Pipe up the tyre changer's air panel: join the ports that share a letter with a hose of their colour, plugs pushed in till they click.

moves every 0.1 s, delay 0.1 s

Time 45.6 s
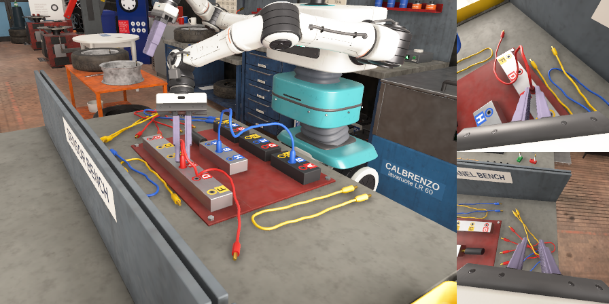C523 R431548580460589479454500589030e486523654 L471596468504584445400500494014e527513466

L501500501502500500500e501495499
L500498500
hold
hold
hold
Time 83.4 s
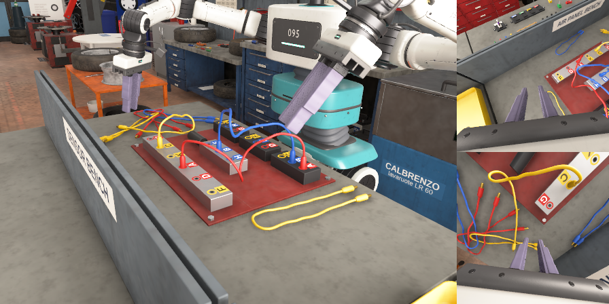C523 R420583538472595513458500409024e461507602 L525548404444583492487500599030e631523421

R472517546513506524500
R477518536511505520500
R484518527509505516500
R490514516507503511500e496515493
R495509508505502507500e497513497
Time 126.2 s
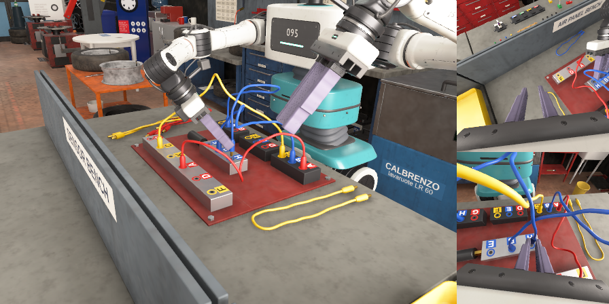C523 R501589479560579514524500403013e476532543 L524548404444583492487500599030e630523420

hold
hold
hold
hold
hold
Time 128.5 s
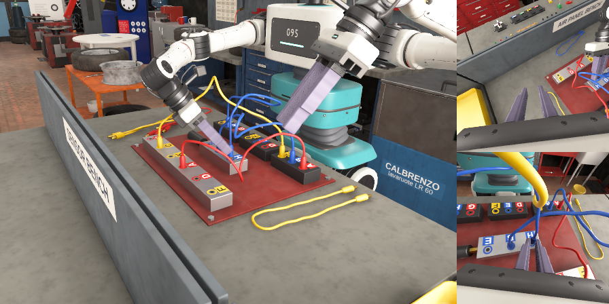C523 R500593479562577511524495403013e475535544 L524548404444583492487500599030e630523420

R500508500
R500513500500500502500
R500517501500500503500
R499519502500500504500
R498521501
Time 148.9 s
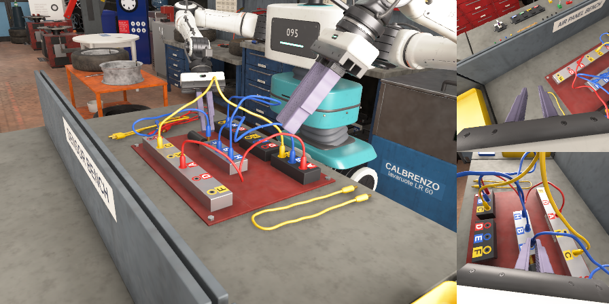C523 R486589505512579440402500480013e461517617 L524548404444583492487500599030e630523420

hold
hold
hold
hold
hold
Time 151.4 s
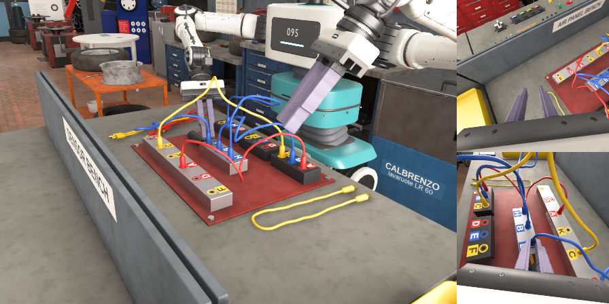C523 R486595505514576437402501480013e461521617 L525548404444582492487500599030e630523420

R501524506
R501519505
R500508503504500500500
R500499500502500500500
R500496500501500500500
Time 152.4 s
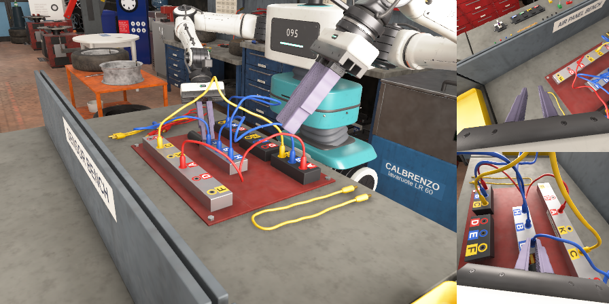C523 R486596505513577438402501480013e461521617 L524548404444583492487500599030e630523420

hold
hold
hold
hold
hold
hold
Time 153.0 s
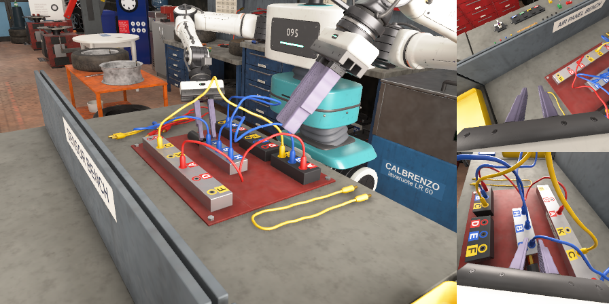C523 R486595505513577437402500480025e461521617 L524548404444583492487500599030e630522420

R501501501
R500496504
R499488508501500500491
R497477514502500500500
R495467520503500501500
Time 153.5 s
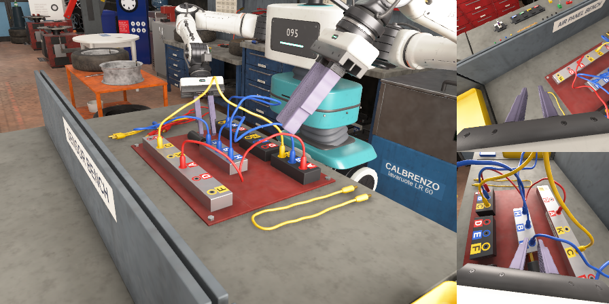C523 R485590508513577438402501480025e463518622 L524548404444583492487500599030e630523420

R494459527507499502500
R492457532512498503500e512476516
R484467536517497504500e509475506
R474482539522497505500
R465497541526496506500
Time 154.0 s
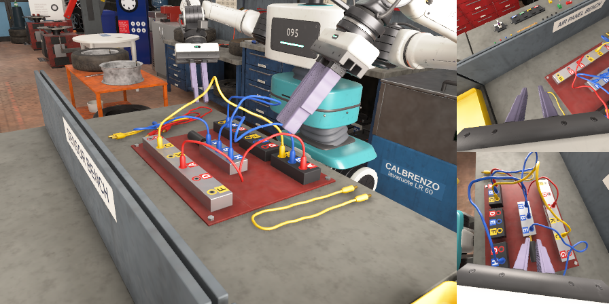C523 R477571526509591459403499477016e468508629 L524549404444583492487500599030e630523420

R459508543528496507500
R457516544530496508500e493486475
R457519544530496508500e492487471
R456521543529496509500e492491470
R457523543529496510500e492496469
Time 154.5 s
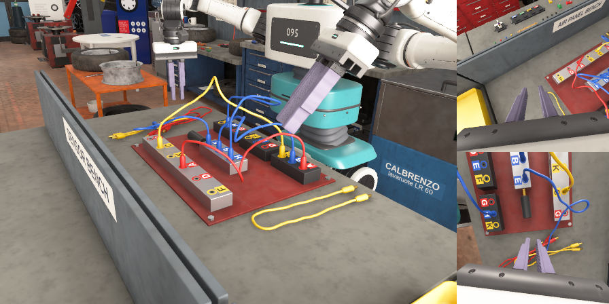C523 R457578547499600505405501470016e466503620 L524548404444583492487500599030e630522420

R459524541529496511500e491501466
R462524537527496511500e491504466
R468523530523497509500e493505469
R475520523518497508500
R483514515512498506500
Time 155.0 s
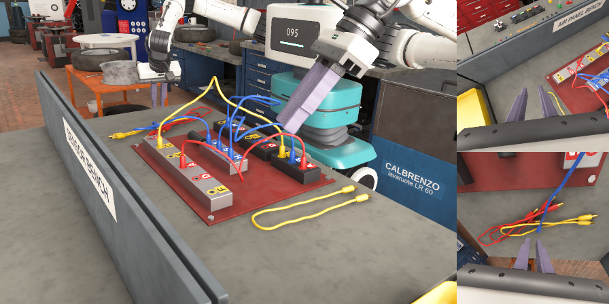C523 R437591568481583552407501463016e461504601 L524549404444583492487500599030e630523420

R490508509507499504500
R496504504504499502500
hold
hold
hold
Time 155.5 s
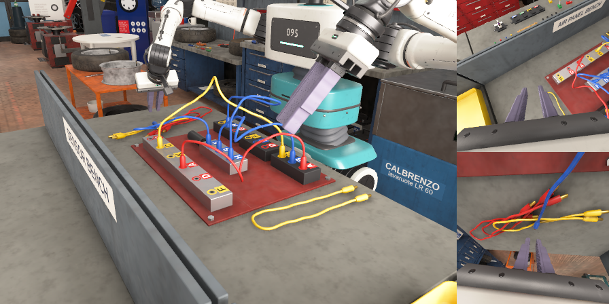C523 R434593570477579557407500462016e460506598 L524548404444583492487500599030e630522420

R501505496499502500507
R503512491499503500500
R504519488499503499500
R503522489498503499500
R502519493
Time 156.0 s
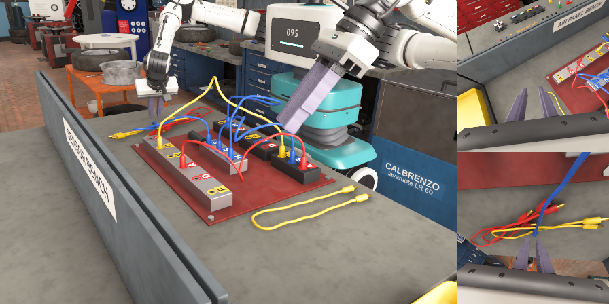C523 R436600566481580557406501467023e459510593 L524548404444583492487500599030e630522420

R501513498
R500507500
hold
hold
R500499500500500500477
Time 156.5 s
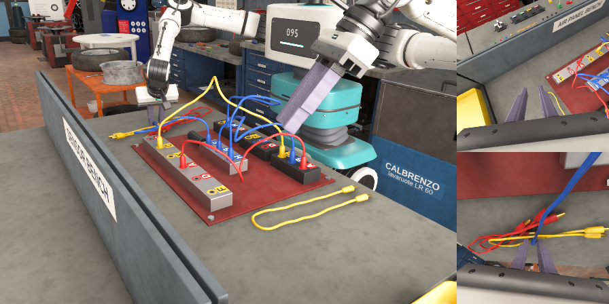C523 R436604565481580556406500467023e458512592 L524548404444583492487500599030e630522420

hold
hold
hold
hold
hold
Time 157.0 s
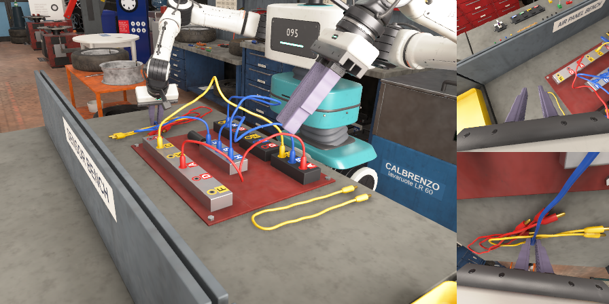C523 R436604565481580556406500467013e459512592 L524548404444583492487500599030e630522420

hold
R500485499497500499500
R501469498493500498500e505479522
R502464497485501495500
R502468495479501492500
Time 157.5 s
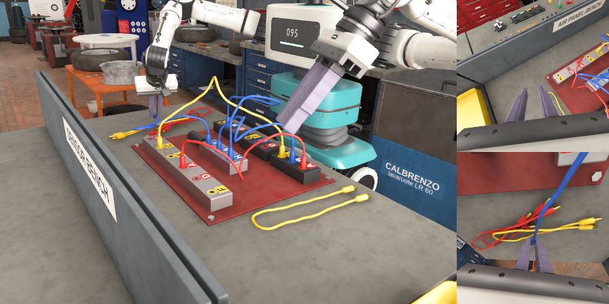C523 R436593564484587546406500467013e460506601 L524548403444583493487500599030e630522420

R501474495479500492500
R501480496484500494500
R501489497492500497500
hold
hold
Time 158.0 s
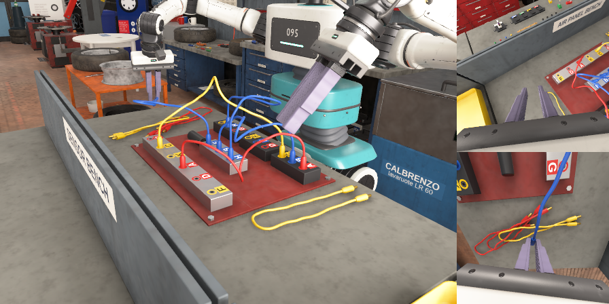C523 R437584562492597524405500467013e464505617 L524548404444583492487500599030e630522420

hold
hold
hold
hold
R500501501
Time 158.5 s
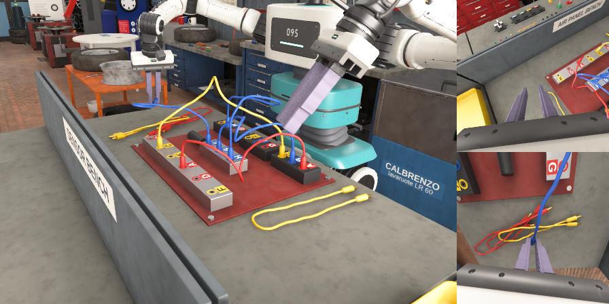C523 R437585562492597524405500467013e464505617 L524548404444583492487500599030e630522420

hold
hold
hold
hold
B495500500
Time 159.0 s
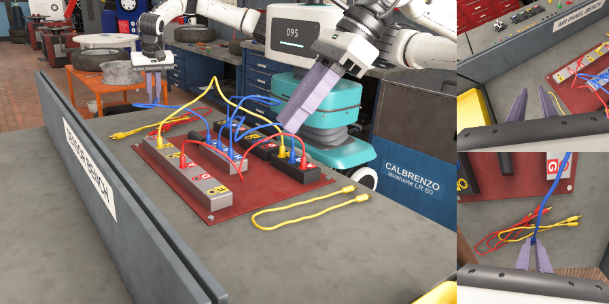C523 R437585563492597524405500467013e464505617 L524548404444583492487500599030e630522420

B483500500
B467500500
B455500500
B450500500
B454500500
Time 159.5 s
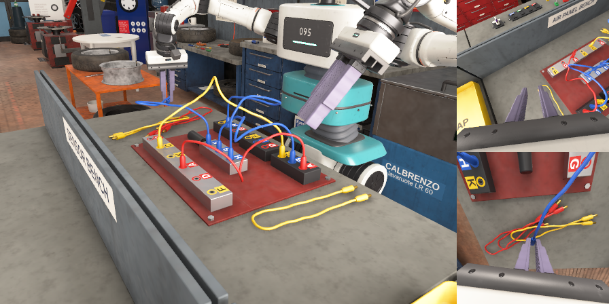C523 R452585572492597524405500467013e479505626 L540548413444583492487500599030e645522430

B465500500
R499501499 B482500500
hold
hold
hold
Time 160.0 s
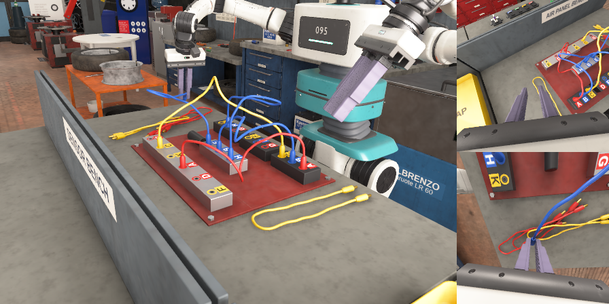C523 R461585577492597524405500467013e488505632 L548548418444582492487500599030e654523435

hold
hold
hold
hold
hold
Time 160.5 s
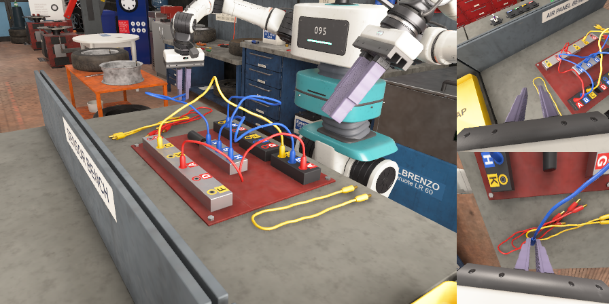C523 R460585577492597524405500467013e487505631 L548548418444583492487500599030e653522435

R503499498499500500500
R515494489495503498500
R529489479490506497500
R540482471487507496500
R545478468485508496500e506493510
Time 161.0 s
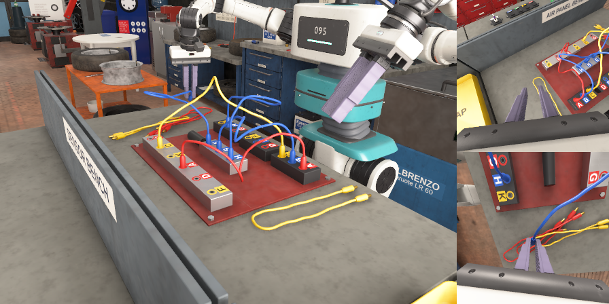C523 R472580569496599512403500474013e488504634 L548548418444583492487500599030e653522435

R546475466483509496500e507492511
R546473466483509496500e506494510
R545473466483509496500e506494508
R545474466483509497500e506493506
R545474465483509498500e504492503
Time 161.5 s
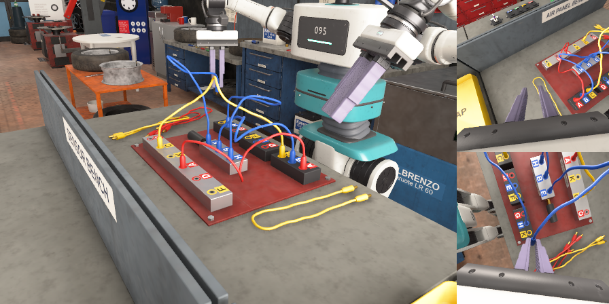C523 R496566551501598481400499492013e492500638 L548549418444583492487500599030e653523435

R546475465482508498500e504490499
R546478464482508499500e504486494
R545482464483509499500e503483488
R540493464484508500500e501482480
R532507465485507501500e499484472
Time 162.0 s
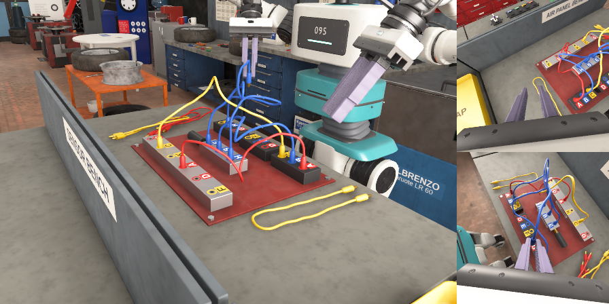C523 R520556531495588452400499509013e494491632 L548548418444583492487500599030e653522435

R516527468488506501500
R501544471490504500500
R494552472491503500500
R494551474492503501500
R496543477494503502500
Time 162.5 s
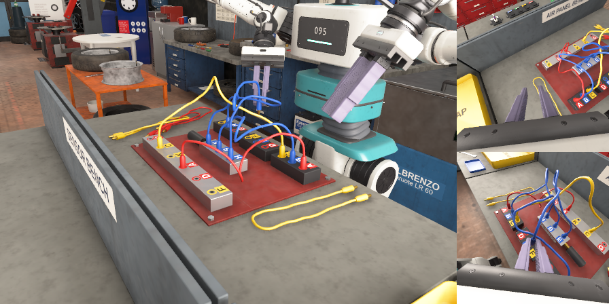C523 R523578516490578438401501517013e486500613 L548548418444583492487500599030e653523435

R496535482496502502500
R496524488498501502500
R498513494e498510490
R499506498e500502495
hold
